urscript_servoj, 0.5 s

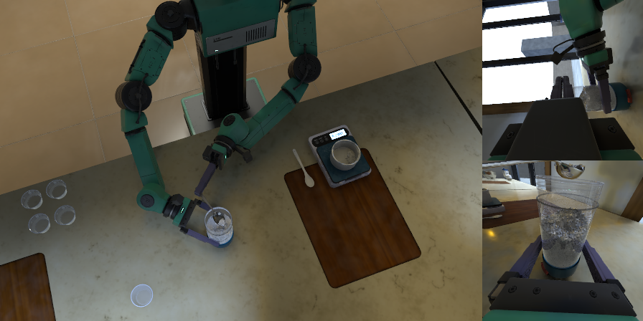R joints 73 49 -118 52 34 49 -130, 653 -250 60, 65 72 -24, 74 -67 0, 74. L joints 61 -4 -92 60 -55 -27 32, 554 -278 163, 71 -71 0, 0 0 -100, 2. Torso joints 671. Camera 1028 -318 1363, -40 14 -91, 33 94 0
servoj([1.2724, 0.8540, -2.0541, 0.9125, 0.6014, 0.8552, -2.2608]) # right
rq_move(20) # right
servoj([1.0725, -0.0765, -1.6088, 1.0467, -0.9627, -0.4657, 0.5667]) # left
rq_move(248) # left
set_torso([0.671])

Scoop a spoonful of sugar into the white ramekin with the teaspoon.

servoj([1.2719, 0.8523, -2.0552, 0.9095, 0.6018, 0.8563, -2.2586]) # right
rq_move(39) # right
servoj([1.0943, -0.0881, -1.6259, 0.9863, -1.1487, -0.4875, 0.6450]) # left
rq_move(254) # left
